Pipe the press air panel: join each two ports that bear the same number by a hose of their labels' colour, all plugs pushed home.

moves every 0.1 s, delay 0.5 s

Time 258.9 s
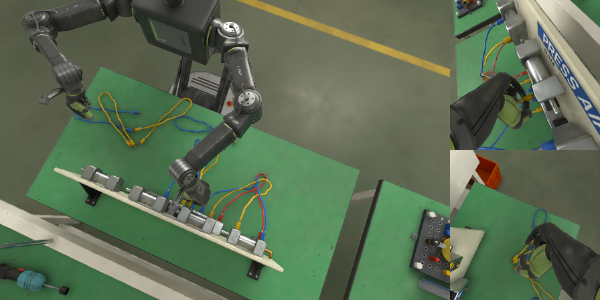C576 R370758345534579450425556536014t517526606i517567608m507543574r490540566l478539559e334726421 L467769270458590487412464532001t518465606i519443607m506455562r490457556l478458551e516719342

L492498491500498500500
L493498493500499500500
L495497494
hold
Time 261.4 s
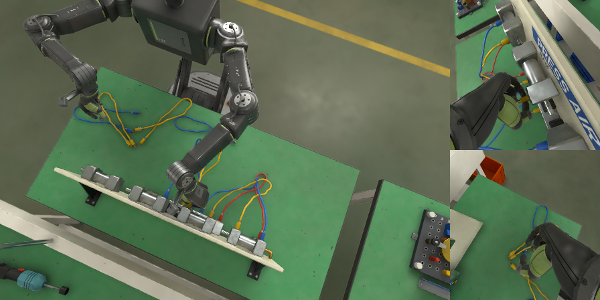C576 R383767348534583456416548526014t517526606i517567608m507543574r490540566l478539559e339725414 L466768268458590487412464532007t517469606i518439608m506455563r490457556l478458551e515720342

R547529510498483511500e541493471 L512491527498500499500l500500502
R546530510498483510500e544503472 L507496518r500500502
R545532510498482510500 L502499509r500500502l501500502
R543533509497482510500e546523477 Lr500500502
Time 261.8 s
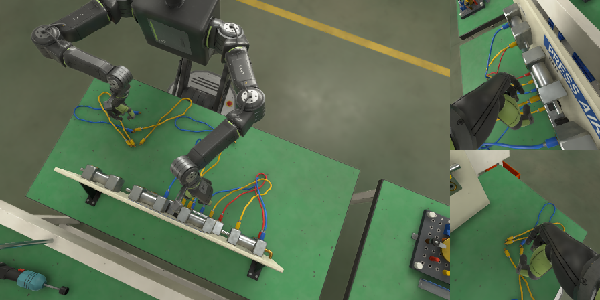C576 R405779352530589466406533503014t517526606i517567608m507543574r490540566l478539559e351727401 L472760274457589488413462531015t517474606i517432608m506456571r490459561l478460555e525716345

R539533508496483509500e541538482
R533531507495485508500e531548489 Lr500501501l500500501e499501499
R522525506496490505500e519543496 Lr500501501
R511519504498495502500e509532500 Ll500501501
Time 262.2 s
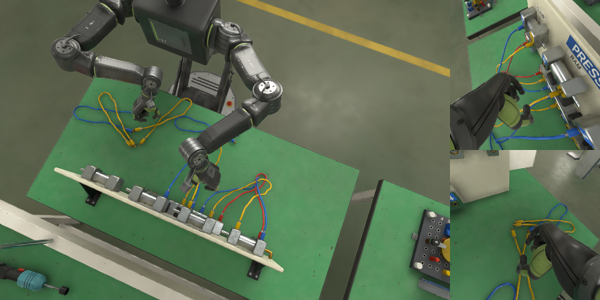C576 R425793356523593471404517477014t517526606i517567608m507543574r490540566l478539559e371727388 L477757284458589486413464532015t517474606i517432607m506456574r490459564l478460557e533714349

R504508502499498501500e503516501
hold
hold
hold
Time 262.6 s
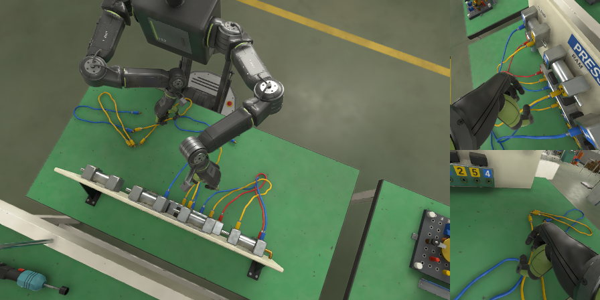C576 R441808359517594470411502454014t517526606i517567608m507543574r490540566l478539559e385745383 L477757284458590486413464532015t517474606i517432607m506456574r490459565l478460559e533714349

hold
hold
hold
R498499501
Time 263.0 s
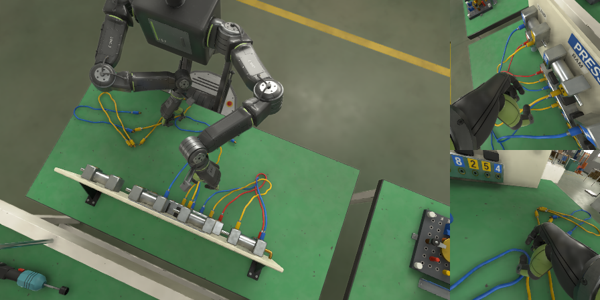C576 R443811359516594470413500451014t517526606i517567608m507543574r490540566l478539559e385749383 L476757284458590486413464532015t517474606i517432607m506456574r490460566l478461560e532714349

hold
hold
hold
R497504499t500502499i500498499e495509502
R494509498t501510497i502490496m500500498r500501498l501500499e492517504
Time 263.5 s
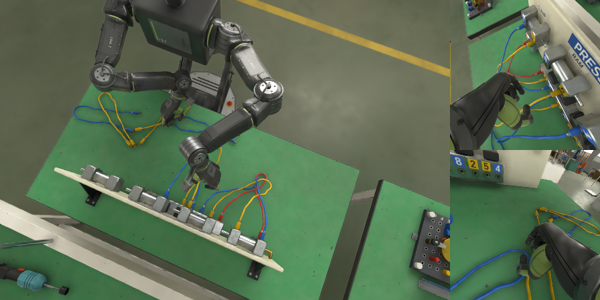C576 R443811359517594470413500451014t517526606i517567608m507543574r490540566l478539559e385749383 L477757284458590486413464532015t517474606i517432607m506456574r490460566l478461560e533714349

R495511499t500503499i500497499m499500500r500500499l501500500e492520505
R498510500t501510497i501491497m500500498r500500498l500500499e497516504
R500508501t500499502i499502502m500500501r500500501l500500501e499513503
R500507501t501502500i501495499m500501500r500501500l500499500e499512503
Rt500496502i499504502m500500502r500500501l500500501
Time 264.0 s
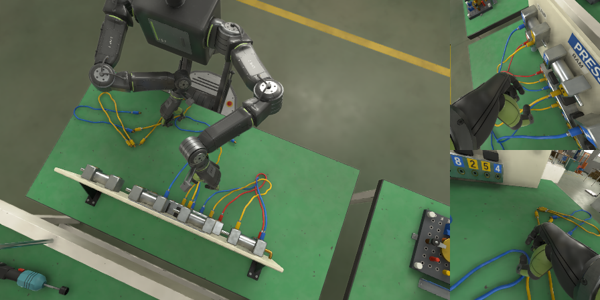C576 R442813358517594470413500451013t517527606i517566607m507543574r490540566l478539559e383753384 L477757284458590486413464532015t517474606i517432607m506456574r490460566l478461560e532714349

R499500501r500500501
Ri499504502
hold
Rt500499501
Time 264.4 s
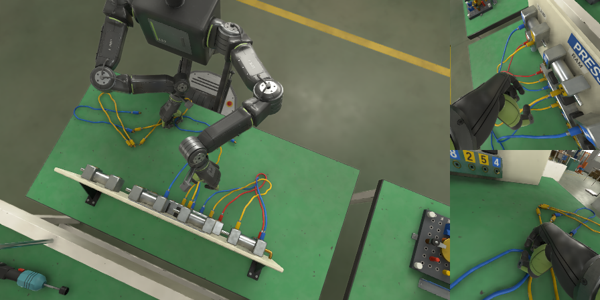C576 R441817358516594470413500451003t518534605i518560606m506543573r490540565l479539559e382759386 L476757284458590486413464532015t517474606i517432607m506456574r490460566l478461560e532714349

Rt500504501i501496501
R500501501e499504501
R500503501i501495500e498510503
Rt499502500i500495500e498512504
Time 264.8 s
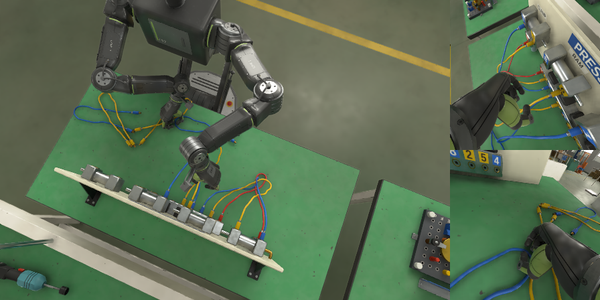C576 R441818358516594470413500451006t518532606i518562607m506543574r490540566l478539560e382759386 L477757284458590486413464532015t517474606i517432607m506456574r490460566l478461560e532714349

R499503501i500495500
Rt499502500i500495500e498511504
Rt499497500i500496500
Ri501496500e499510504
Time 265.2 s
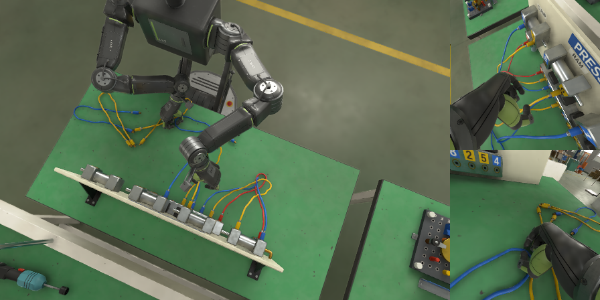C576 R441818358516594470413500451001t518535606i519559608m506543574r490540566l478539560e382761387 L477757284458590486413464532015t517474606i517432607m506456574r490460566l478461560e532714349

Ri501496500
Ri501496500
Ri500496499
Rt500509497i501493496m500500498r500500499l501500499
